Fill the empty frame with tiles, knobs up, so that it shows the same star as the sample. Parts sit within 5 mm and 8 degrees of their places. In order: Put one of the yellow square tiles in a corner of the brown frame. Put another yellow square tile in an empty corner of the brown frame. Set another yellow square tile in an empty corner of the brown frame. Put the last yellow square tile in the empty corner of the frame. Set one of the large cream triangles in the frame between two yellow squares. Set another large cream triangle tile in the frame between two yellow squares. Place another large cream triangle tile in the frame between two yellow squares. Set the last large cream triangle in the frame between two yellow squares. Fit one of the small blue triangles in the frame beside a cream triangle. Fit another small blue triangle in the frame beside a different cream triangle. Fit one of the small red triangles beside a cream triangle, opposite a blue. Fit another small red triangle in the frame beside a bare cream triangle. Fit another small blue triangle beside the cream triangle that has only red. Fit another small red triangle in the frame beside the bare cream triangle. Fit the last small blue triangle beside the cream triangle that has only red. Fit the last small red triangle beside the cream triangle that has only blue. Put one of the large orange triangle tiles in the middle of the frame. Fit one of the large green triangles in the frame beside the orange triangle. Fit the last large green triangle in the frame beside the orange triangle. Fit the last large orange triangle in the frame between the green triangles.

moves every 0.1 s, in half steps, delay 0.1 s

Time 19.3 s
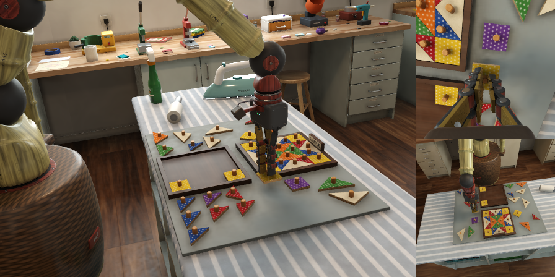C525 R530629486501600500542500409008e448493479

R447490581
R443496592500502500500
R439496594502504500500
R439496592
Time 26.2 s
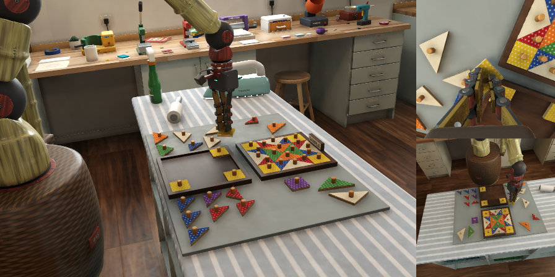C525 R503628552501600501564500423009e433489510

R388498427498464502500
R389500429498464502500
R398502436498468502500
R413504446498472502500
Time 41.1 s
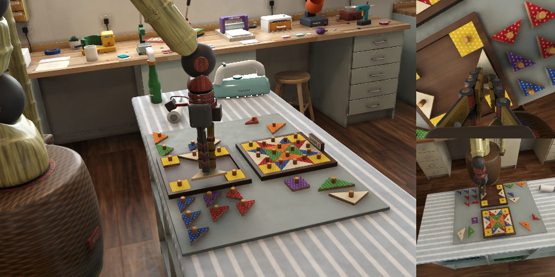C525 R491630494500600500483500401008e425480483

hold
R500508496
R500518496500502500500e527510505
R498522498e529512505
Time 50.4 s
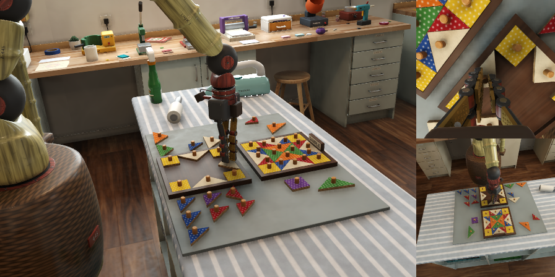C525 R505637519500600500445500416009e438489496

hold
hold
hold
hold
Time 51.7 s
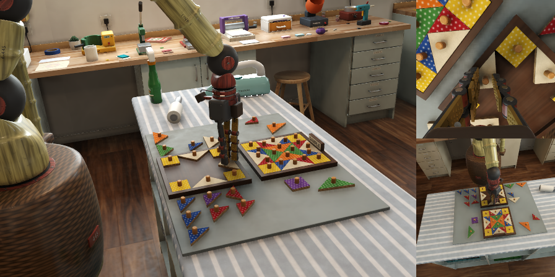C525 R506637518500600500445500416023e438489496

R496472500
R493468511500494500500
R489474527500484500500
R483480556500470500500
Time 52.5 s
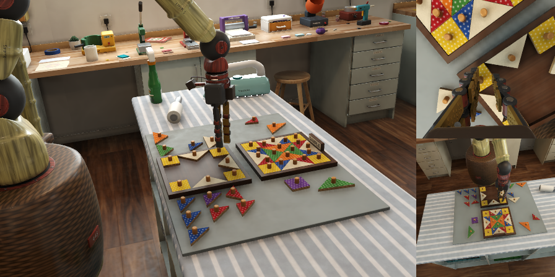C525 R501631537500600499475499403023e433487504

R473502592502450502500
R480504567502464502500
R487504542502476500500
R492502517502488500500
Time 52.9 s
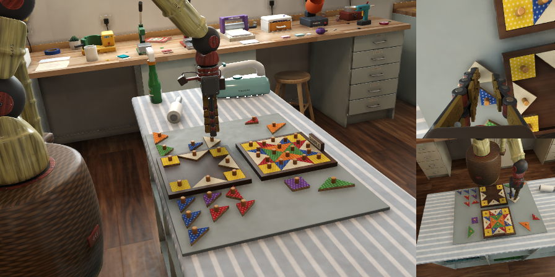C525 R495632557500600499512499401023e431490514

hold
hold
R498496498
R498498500
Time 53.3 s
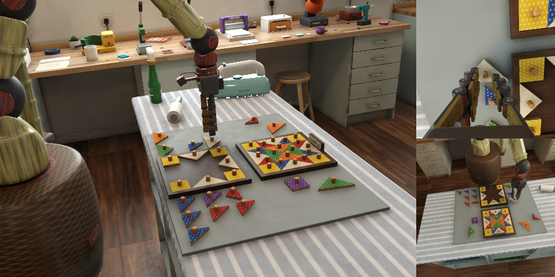C525 R494632560500600500517500401023e431490515

R500508498
R500518498
R498522498
R498518498500500500477
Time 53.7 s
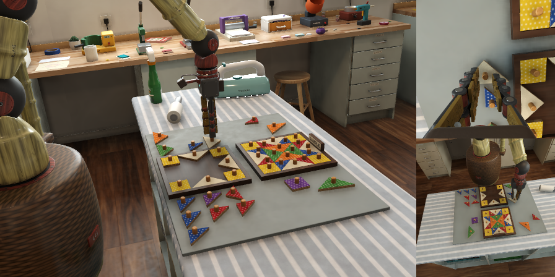C525 R494635560500600500517500401023e432492516

R498510496
R498504498
hold
hold
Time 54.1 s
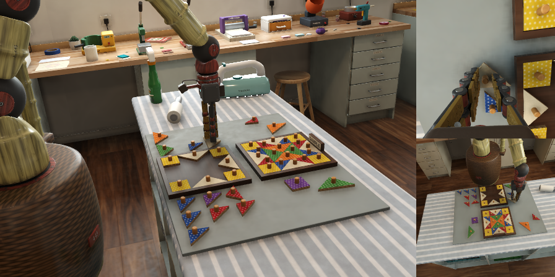C525 R494638560500600500517500401020e434494517

hold
hold
hold
hold
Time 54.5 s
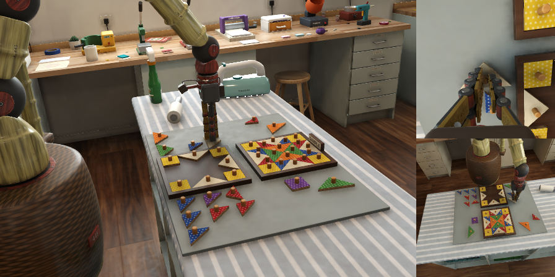C525 R494638560500600500517500401009e434494517

R498476498
R496458497
R490452485
R482460470500498500500
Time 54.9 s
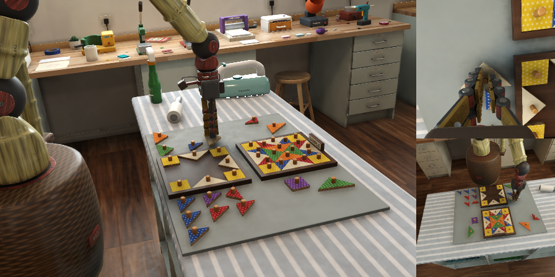C525 R494634560500600500517500401008e432491516

R471470445
R456482421500498500500
R446490400500498500500
R438496389500498502500
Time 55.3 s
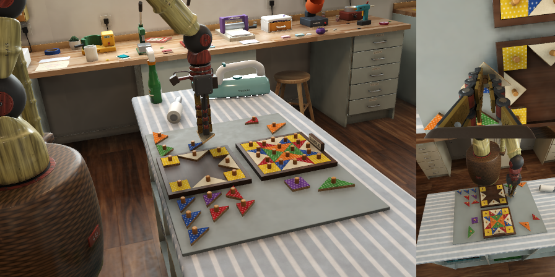C525 R488628549501600500518500402008e425484508

R436498385498496502500
R436500387
R443502398498498500500
R451506411498498500500
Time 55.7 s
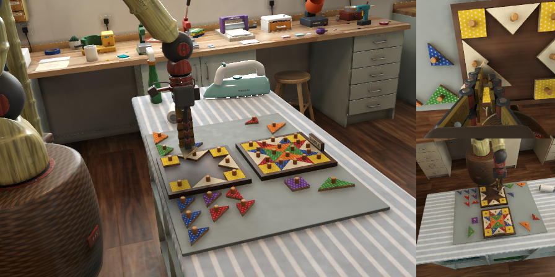C525 R475628524500600501520501402008e416477495

R464506436
R477506458
R488504481
R495500495
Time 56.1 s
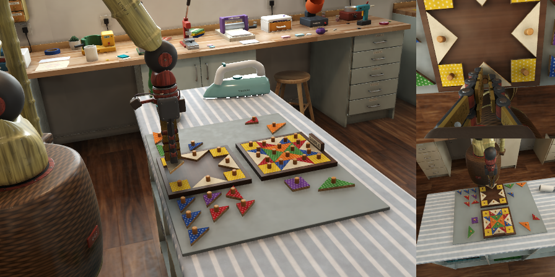C525 R467630509501600501521500402008e411475488

hold
hold
R498506498
R498518498
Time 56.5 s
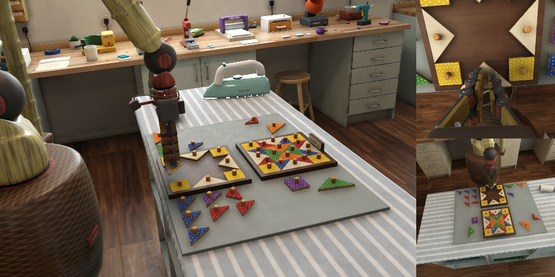C525 R467631509500600500521500402008e411475488

R500524500
R500520500
R496514498
R494508497
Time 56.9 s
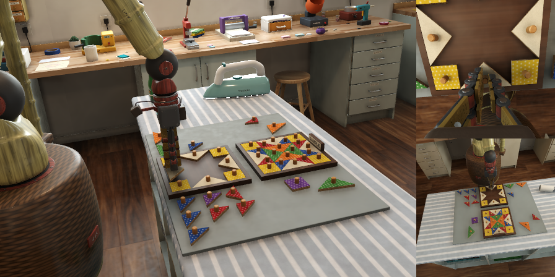C525 R467636509500600500521500402008e415477489

R494502497
R494500499500500500515
hold
hold
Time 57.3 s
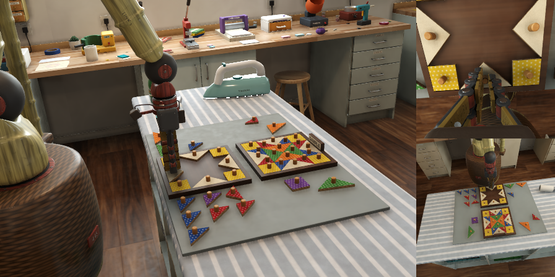C525 R467637509500600500521500402008e416478490

hold
hold
R498498498
hold
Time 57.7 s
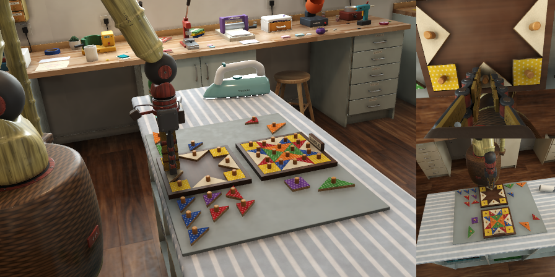C525 R466637509500600500521500402020e416478490

hold
hold
hold
R498484498
R498472496
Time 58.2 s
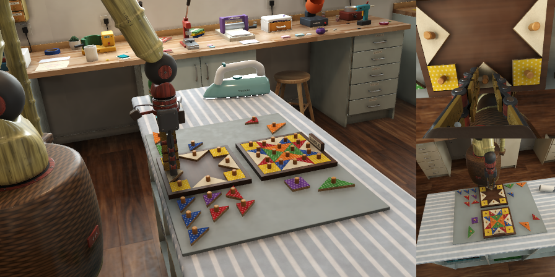C525 R467637508500600500521500402024e416478490

R502468482500494500500
R507472459500488500500
R517480423500478500500
R525490392500468500500
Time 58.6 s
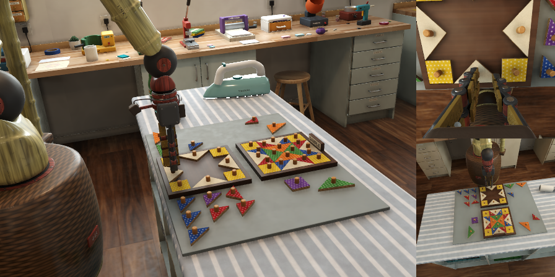C525 R468631502500600500528500404024e412475486

R528498378500462502500
R526504382500464500500
R519506409498472498500
R511504440496482498500
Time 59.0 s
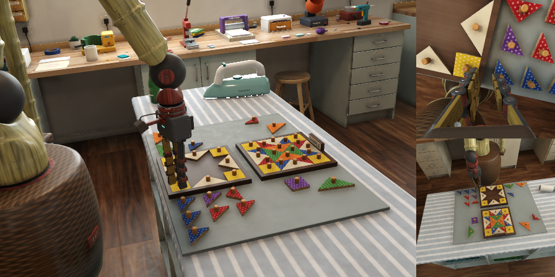C525 R474632477500600502552502414024e415475476

R505502471496490500500
hold
hold
hold
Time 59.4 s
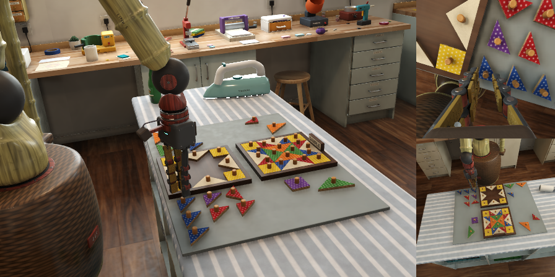C525 R476632472500600500557501418024e417476473

R498508496
R500518496
R500522498
R498520498500500498476
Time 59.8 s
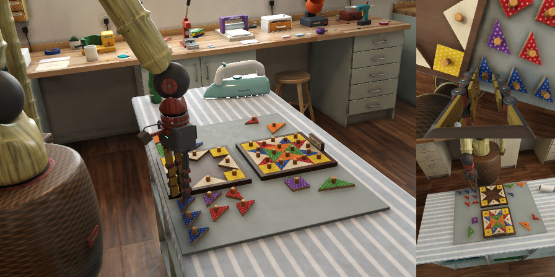C525 R476635472500600500557500418024e419477473

R496512498
R498504498
hold
R498498498
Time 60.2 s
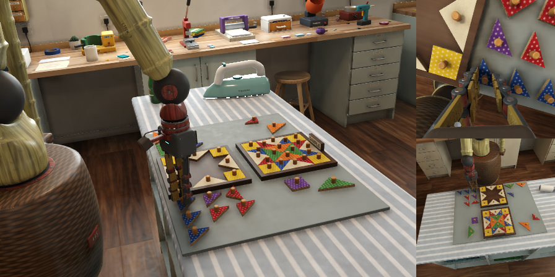C525 R476638472500600500557500418023e421479473

hold
hold
hold
hold
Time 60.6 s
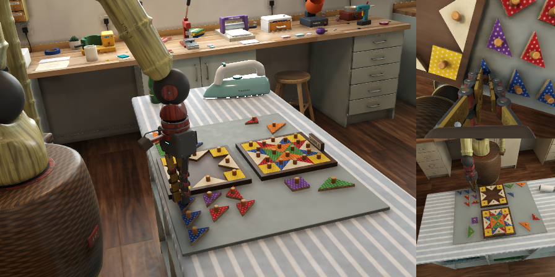C525 R476638472500600500557500418009e421479473

R498478498
R499462506
R509458541500502500500
R518468580500504502500
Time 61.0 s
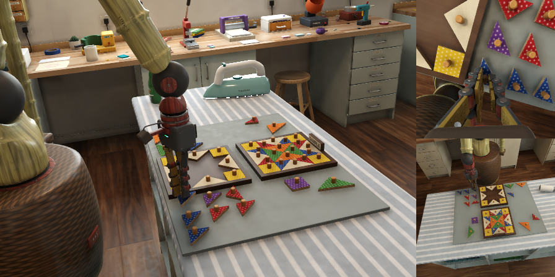C525 R476633473501600500557500418009e418477473

R527480606500506500500
R527492608502506500500
R516498569
R503498522504502500500
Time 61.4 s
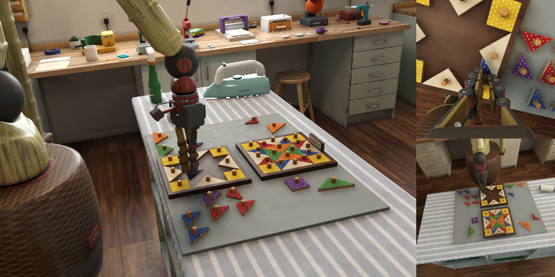C525 R482630495500600498554499416009e419477483

hold
hold
R498508498500496500500
R498520500500492500500
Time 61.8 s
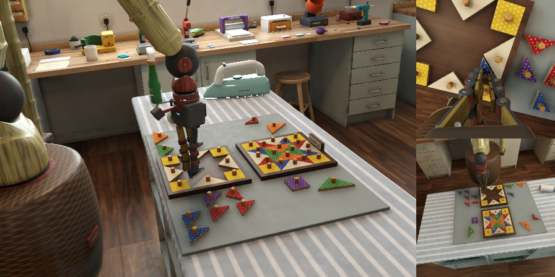C525 R482630496500600500553500415009e419477483

R498524500
R498520498
R498514496
R496508497
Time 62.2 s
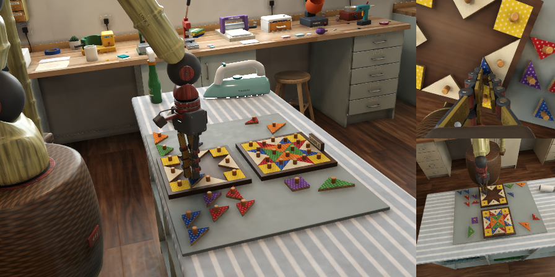C525 R482636496500600500556500417009e423480484

R495502495
R495500493500500500514
hold
hold
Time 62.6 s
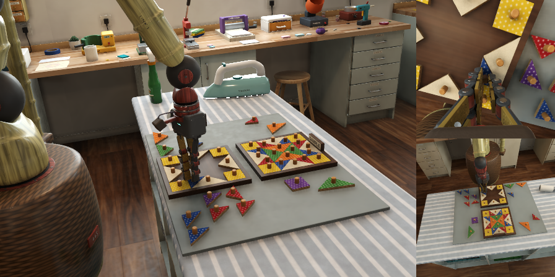C525 R482637495500600500556500417009e424480484

hold
hold
hold
hold
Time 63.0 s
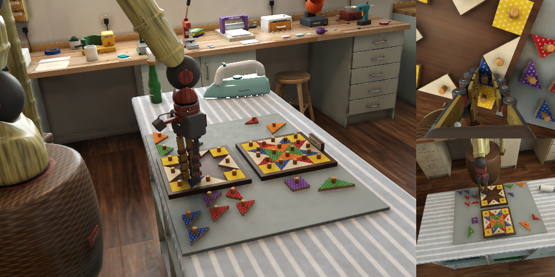C525 R481637495500600500556500417023e424480484

hold
R498484498
R498472496
R498468480
R495472458
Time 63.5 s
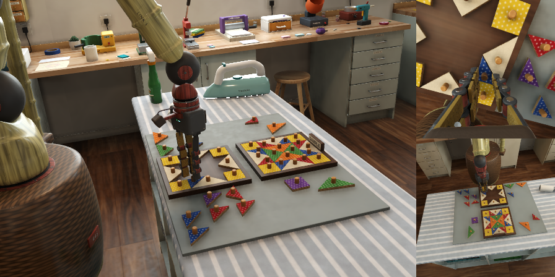C525 R481634494500600500556500417023e422479483

R494482418
R494490386
R492498370500498500500
R491504374
